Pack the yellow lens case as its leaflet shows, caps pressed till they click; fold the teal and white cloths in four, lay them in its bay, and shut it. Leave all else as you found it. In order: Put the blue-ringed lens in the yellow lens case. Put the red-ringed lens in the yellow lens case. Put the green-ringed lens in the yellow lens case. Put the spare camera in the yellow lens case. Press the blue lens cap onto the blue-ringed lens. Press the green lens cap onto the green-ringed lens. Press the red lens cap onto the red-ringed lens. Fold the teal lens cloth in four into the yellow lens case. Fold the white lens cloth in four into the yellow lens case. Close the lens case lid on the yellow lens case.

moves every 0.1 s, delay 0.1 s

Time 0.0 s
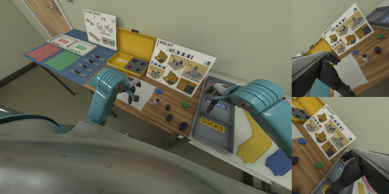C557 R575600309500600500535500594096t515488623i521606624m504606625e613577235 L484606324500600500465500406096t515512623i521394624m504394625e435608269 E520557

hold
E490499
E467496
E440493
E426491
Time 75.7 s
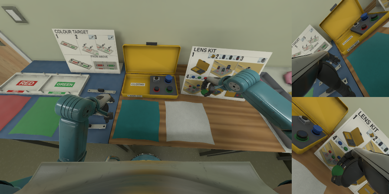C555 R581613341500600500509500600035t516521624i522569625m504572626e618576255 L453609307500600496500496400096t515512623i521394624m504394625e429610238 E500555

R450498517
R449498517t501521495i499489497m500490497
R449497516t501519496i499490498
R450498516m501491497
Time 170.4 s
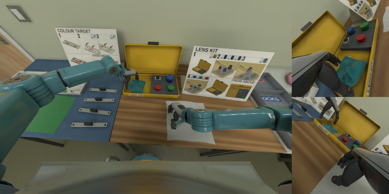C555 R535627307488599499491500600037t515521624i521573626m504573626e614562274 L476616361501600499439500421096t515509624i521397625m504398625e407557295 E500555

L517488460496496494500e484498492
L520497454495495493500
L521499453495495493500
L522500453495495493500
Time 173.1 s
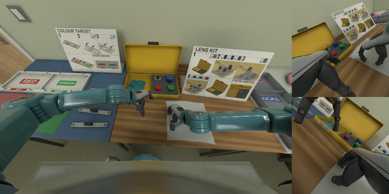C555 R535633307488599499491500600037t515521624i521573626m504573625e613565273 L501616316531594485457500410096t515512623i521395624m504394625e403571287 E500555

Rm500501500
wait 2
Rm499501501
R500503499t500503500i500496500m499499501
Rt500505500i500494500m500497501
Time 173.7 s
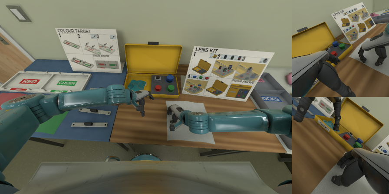C555 R535634307487599500491499600037t515521624i521573626m504572624e613565273 L501616316531594485457500410096t515512623i521395624m504394625e403571287 E500555

R501504499t500505500i500494500m500496501
Rt500505500i500494500m500496501
Rt500505500i500494500m500496501
Rt500505500i500494500m500496501
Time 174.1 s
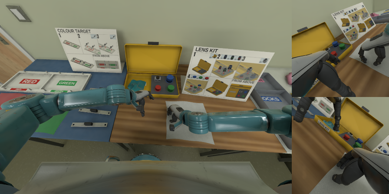C555 R535634307488599500491499600025t515526625i521565626m504568625e613565273 L501616316531594485457500410096t515512623i521395624m504394625e403571287 E500555

Rt500505500i500494500m500496501
Rt500505500i500494500m500496501
Rt500505500i500494500m500496501
Rt500505500i500493500m500496501
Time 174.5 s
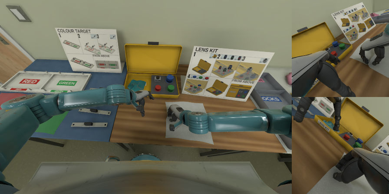C555 R535634307488599500491499600012t515532625i521557626m504562625e613565273 L501616316531594485457500410096t515512623i521395624m504394625e403571287 E500555

Rt500505500i500493500m500496501
Rt500505500i500493499m500496501
Rt499506500i500494498m500497501
Rt499506500m500497501
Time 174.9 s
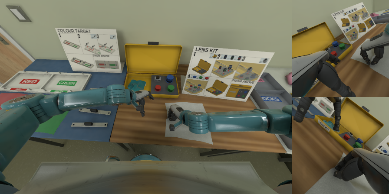C555 R535634307487599500491499600001t516536625i521551626m504555625e613565273 L501616316531594485457500410096t515512623i521395624m504394625e403571287 E500555

Rt500502499m500496501
Ri499498499m500496500
Rt500504498m499500500
R501504498t500510498i499497499m500501500
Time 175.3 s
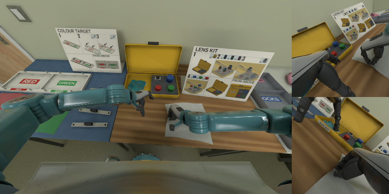C555 R535634307487599500491499600000t515536625i521550625m504551625e613565273 L501616316531594485457500410096t515512623i521395624m504394625e403571287 E500555

Rt501514497i499494498m500500499
hold
Rt501512496
hold
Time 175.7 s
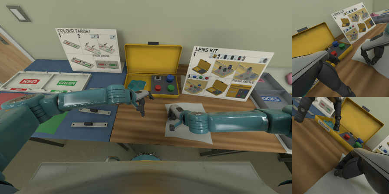C555 R535634307487599499491500600000t515539625i521552626m504552624e613565273 L501616316531594485457500410096t515512623i521395624m504394625e403571287 E500555

R502503500
R502499500 L503501499500499499500
R501494500 L507501498500497499500
R500487501500500501500e503491502 L514502495499495498500
R501482501499500503500e506487500 L520503492499493497500
R502479502498500507500e512485494 L524504490499491497500
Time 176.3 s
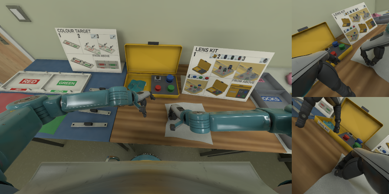C555 R535630307486599499491500600000t515539625i521552626m504552624e615562273 L505616315534593486462500408096t515512623i521395624m504394625e408575287 E500555

R502477502498499511500e516483488 L526504489499490496500
R502476503498499512500 L523503490499491497500
R502478502499499511500 L517502493499493498500
R501485502499499508500 L510502496500496498500
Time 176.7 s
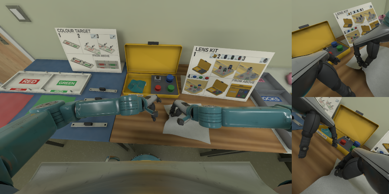C555 R535620308472596496490502600000t515539625i521552626m504552624e621555268 L516617311540591489474500403096t515512623i521395624m504394625e418582286 E500555

R501492501499499504500 L505501498500498499500
R500497501499500502500
L501500500
R500500500
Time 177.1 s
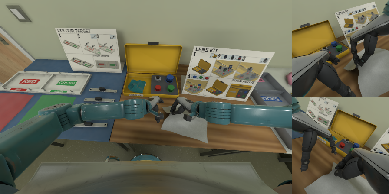C555 R535617308466594495490502599000t515539625i521552626m504552624e623554266 L518618310541591490477500403096t515512623i521395624m504394625e419583285 E500555

hold
hold
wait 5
L502503499
L506507498
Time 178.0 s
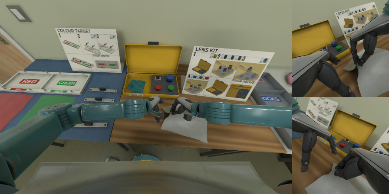C555 R535617308466594495490502599000t515539625i521552626m504552624e623554266 L518618310541591490477500403096t515512623i521395624m504394625e419583285 E500555

L511513497e509504499
L514517497
L516519497
R500500500 L516518497
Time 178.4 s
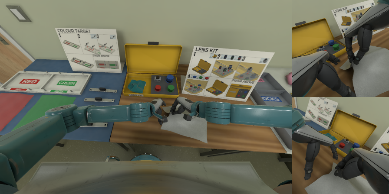C555 R535617308466594495490502599000t515539625i521552626m504552624e623554266 L524625309541591490477500403096t515512623i521395624m504394625e425586284 E500555

L512514497
L508509498
L504504499
hold
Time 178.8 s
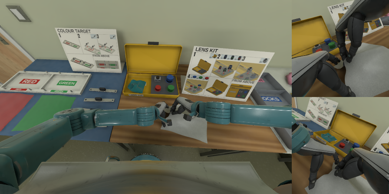C555 R535617308466594495490502599000t515539625i521552626m504552624e623554266 L527629308541591490477500403096t515512623i521395624m504394625e428588283 E500555

hold
Lt500493501i500503501m500503500
Lt500487501i500508501m500508500
Lt500486501i500512501m500512500
Lt500494500i500511500m500512500
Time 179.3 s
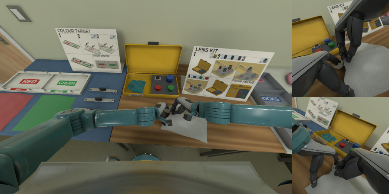C555 R535617308466594495490502599000t515539625i521552626m504552624e623554266 L527629308541591490477500403082t515500624i521404626m504402625e428588283 E500555

Lt500498500i500499500m500501500
Lt500493500i500502500m500501500
Lt500496500i500505500m500505500
R500499500 Lt500492500i500510499m500512500
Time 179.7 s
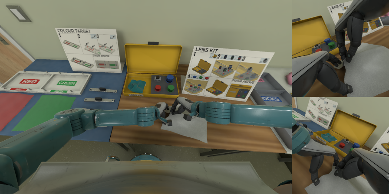C555 R535617308466594495490502599000t515539625i521552626m504552624e623554266 L527629308541591490477500403071t515494624i521409626m504407625e428588283 E500555

R500498500500500501500 Lt500489500i500510500m500512500
R500497500500500502500 Lt500489500i500511500m500512500
R501497500499499503500 Lt500490500i500512500m500512500
R501495499499499504500 Lt500491500i500512500m500512500
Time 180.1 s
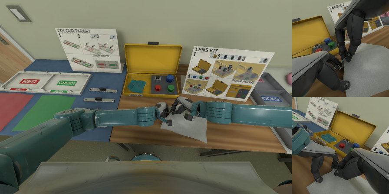C555 R535616308464593494489502599000t515539625i521552626m504552624e624553265 L527629308541591490477500403044t515483624i521423626m504423625e428588283 E500555

R501493500499499505500 Lt500491500i500505500m500505500
R500492499498499506500 Lt500498500i500506500m500505500
R501492499498499506500 Lt500497500
R501492499499499506500 Lm500502499
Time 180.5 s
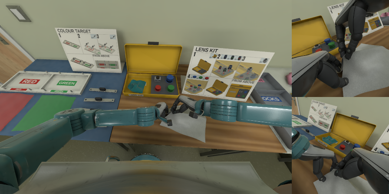C555 R535612308457590491487504599000t515539625i521552626m504552624e626551262 L527629308541591490477500403030t515476625i521432626m504431625e428588283 E500555

R501493499499499506500 Lt500493499i500505499m500503499
R501495500499499505500 Lt501492498i500505498m500503499
R501496500499500503500 Li500505499m500503500
R500497500499500502500 Lt500498499i500502500
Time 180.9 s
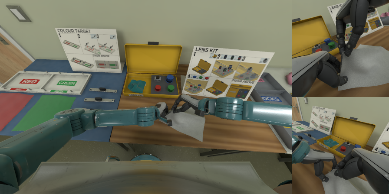C555 R536610307451586490486504599000t515539625i521552626m504552624e627549259 L527629308541591490477500403017t516468623i521437624m504434624e428588283 E500555

Lt500501500i500500501
R500499500 Lt499502501
Lt499502501i500499500
Lt500497500i500502499m500502500
Lt500495499i500503499
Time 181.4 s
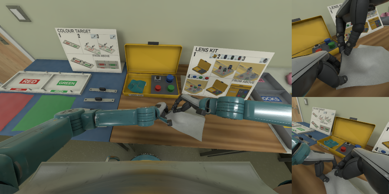C555 R535609307450586489486505599000t515539625i521552626m504552624e628549259 L527629308541591490477500403019t515470624i521437625m504435625e428588283 E500555

Lm500502500
Lt500497499i500502500m500502500
Lt500498500i500502500
Lt500498500
Lt500498500i500502500m500501500
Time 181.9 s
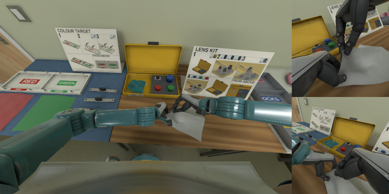C555 R535609307450586489486505599000t515539625i521552626m504552624e628549259 L527629308541591490477500403009t516464623i521442624m504438625e428588283 E500555

Lt500498500m500502500
Lt500498500i500502500
Lm500502500
Lt500498500i500502500
Lm500502500
Lt500498500i500502500
Lm500502500
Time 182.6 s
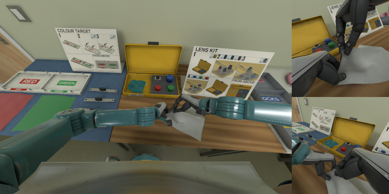C555 R535609307450586489486505599000t515539625i521552626m504552624e628549259 L527629308541591490477500403002t516460623i521445624m504442625e428588283 E500555

Lt500498500i500502500
Lt500498499i500502499m500502499
Lt500497499i500503499
hold
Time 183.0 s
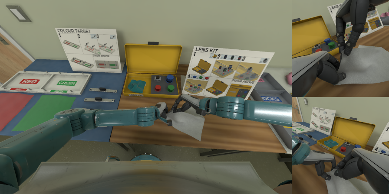C555 R535609307450586489486505599000t515539625i521552626m504552624e628549259 L527629308541591490477500403000t516460623i521446624m504444624e428588283 E500555

Lm500501500
hold
R500498500500499501500 L499498501
R500494501500499502500 L499494501499502500500
R500488502499498504500 L498486503498504501500
R499480503499497506500 L496477505496506502500
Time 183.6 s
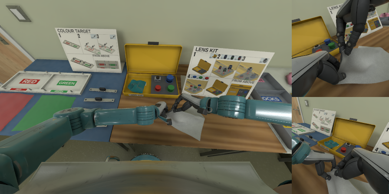C555 R535607308447584488484505599000t515539625i521552626m504552624e628547258 L527626308540591488474498403000t516460623i521446624m504444624e428587285 E500555

R499473506498495508500 L493468507494508503500e494473521
R498466508497493510500 L490460509494510505500e493466525
R497463510496492511500 L488456511495510506500e495464524
R496465512495491512500 L487456512496509507500e496465521
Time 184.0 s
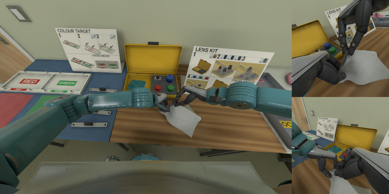C555 R534593310438576479475506597000t515539625i521552626m504552624e630541257 L523610311532592476462489408000t516460623i521446624m504444624e425574294 E500555

R495467514495491513500 L485457514497507508500e497464518
R493468517496492515500 L481455516501503510500e498462516
R491469519498494516500m500498500 L477452518505499511500e499460515
R488473521499497515500 L475451520508496512500
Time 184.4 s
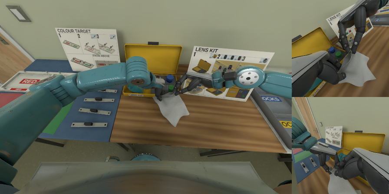C555 R531579317427561468463504593000t515539625i521552626m504553625e628540261 L514591318518595476460485410000t516460623i521446624m504445624e424558301 E500555

R485477524498499513500 L474453523509494512500
R481481527498501512500 L473456525510492512500
R478486529498502510500 L472462528510492511500
R473490531499503505500 L470474531507494508500
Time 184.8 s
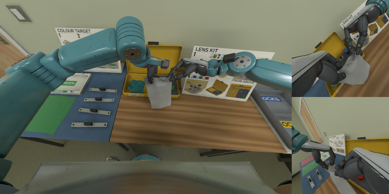C555 R523570328418546467462500593000t514539625i521552626m504553625e622544271 L502573329503600491471492405000t516459623i521445624m504445624e423543304 E500555

R470492534500504501500 L468486534505496505500
R467495536500504500500 L467493536504497503500
R468497536500504500500 L468496536504497503500
R469499534500504500500 L469497534503497503500e484494495
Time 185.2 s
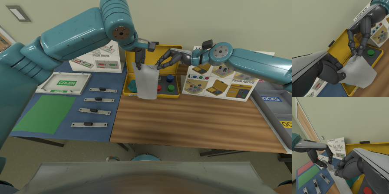C555 R510567343416545470467500594000t514540625i521552626m504553625e611544285 L488568344498600497477497403000t516459623i521445624m504445624e416540302 E500555

R472499532500504500500 L471497532503498503500
R476499527 L475497527503498503500
R481500521501502499500 L481499521503498502500
R488500514501502499500 L488499514
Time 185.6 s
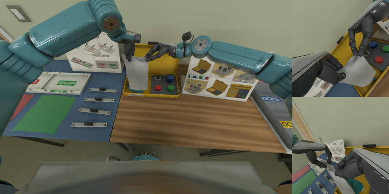C555 R499567355415545473470500595000t514540625i521552626m504553625e599544294 L478567356494600501480499402000t516459623i521445624m504445624e412538301 E500555

R494500508 L493499508
R498500504500501500500
hold
L500500500
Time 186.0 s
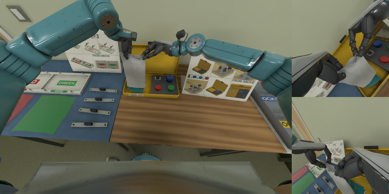C555 R497567357415545474471500596000t514540625i521552626m504553625e597544295 L476567358494600501480500402000t516459623i521445624m504445624e411538301 E500555

hold
hold
R500500500
hold
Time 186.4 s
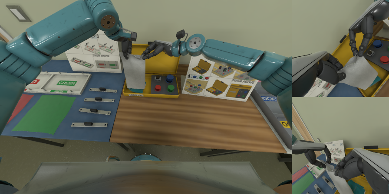C555 R497567357415545474471500596000t514540625i521552626m504553625e597544295 L476567358494600501480500402000t516459623i521445624m504445624e411538301 E500555

hold
hold
hold
hold
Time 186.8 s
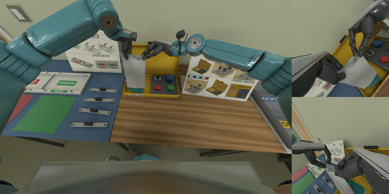C555 R497567357415545474471500596000t514540625i521552626m504553625e597543295 L476567358494600501480500402000t516459623i521445624m504445624e411538301 E500555

hold
hold
hold
hold
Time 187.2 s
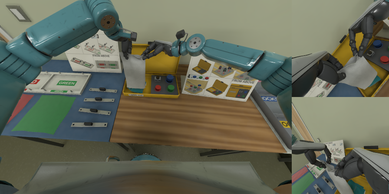C555 R497567357415545474471500596000t514540625i521552626m504553625e597543295 L476567358494600501480500402000t516459623i521445624m504445624e411538301 E500555

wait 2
R500504499500500499500 L500504499
R500508498501499498500 L501508498
R501515500502498496500 L502516499500500499500
R501522503502499495500 L503522503
R501524511503502494500e492503504 L502525512501501499500
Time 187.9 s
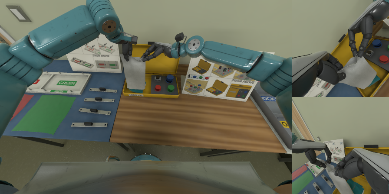C555 R497571357417549474470499595000t514540625i521552626m504553625e596545296 L477572358495600501480500402000t516459623i521445624m504445624e411542300 E500555

R502523519504505494500e490498506 L502523520503501499500
R502520524504508495500 L501521524504501498500
R502520525504510496500 L501521525505501498500
R501519525505510496500 L501520526505501497500
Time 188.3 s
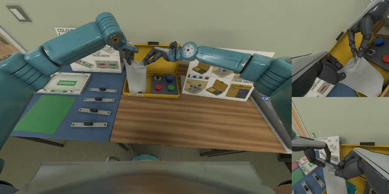C555 R498581365419556483478497597000t514540625i521552626m504553625e591545298 L477582366497600505479504402000t516459623i521445624m504445624e413547300 E500555

R501520525506511496500 L501520526505501497500e506509500
R501521525506511496500 L501520526506501497500
R501520524505510496500 L501519526506501497500
R502519523504509496500 L501519524505501497500
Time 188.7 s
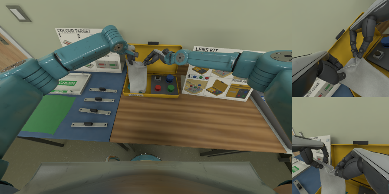C555 R498590376421561500492490599000t514540625i521552626m504553625e582540302 L478590378501599512477512403000t516459623i521445624m504445624e417551301 E500555

R502516522504509496500 L501517522505501497500
R502512517504507497500 L501512516504500498500
R502506512503505498500 L500507510503500499500
R501504506
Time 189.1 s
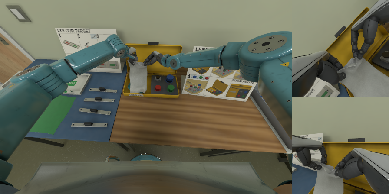C555 R499596384424564511501485599000t514540625i521552626m504553625e573535305 L479596385504598517477518404000t516459623i521445624m504445624e420554301 E500555

R500502502500501499500
R500501500
hold
hold
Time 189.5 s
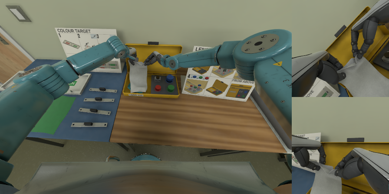C555 R499597385425565513503484599000t514540625i521552626m504553625e571534305 L479597386504598519477519405000t516459623i521445624m504445624e420554301 E500555

L500500501
hold
L500500500
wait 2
R500502500500500499500 L500502500
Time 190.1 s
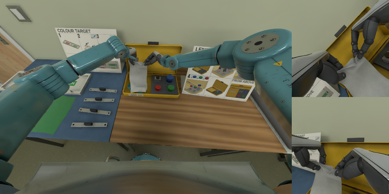C555 R499597385425565513503484599000t514540625i521552626m504553625e571534305 L479597387504598519477519405000t516459623i521445624m504445624e420554301 E500555

R501506500500499498500 L500506500499500499500
R501512500500499497500 L501513500
R503520500499499495500 L503519500498500499500
R502524496499498493500e501517499 L503524496497500500500
